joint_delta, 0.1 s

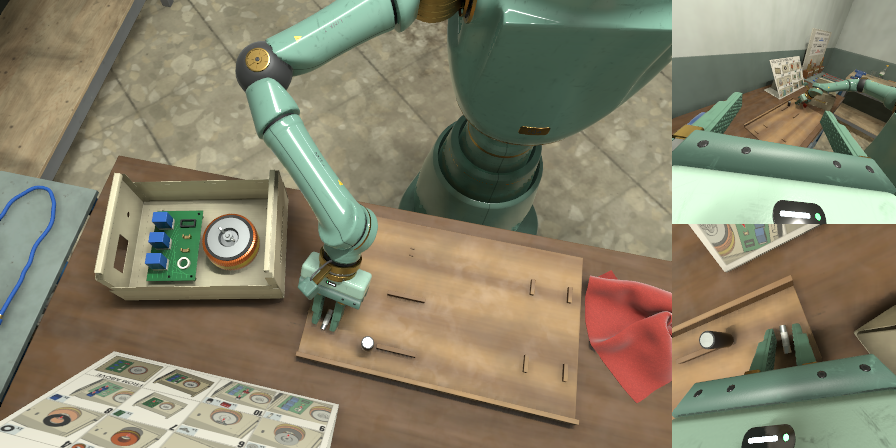R joints 79 64 -88 102 -154 71 50, 574 -388 25, 54 -16 -83, -30 -95 -1, 24. L joints 45 40 23 129 -107 101 -38, 403 242 404, 49 -86 -13, -87 -48 -6, 110. Torso joints 303. Camera 755 -316 892, -39 -8 -92, -9 99 -4

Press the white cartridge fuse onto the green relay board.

R498499500498500498501500
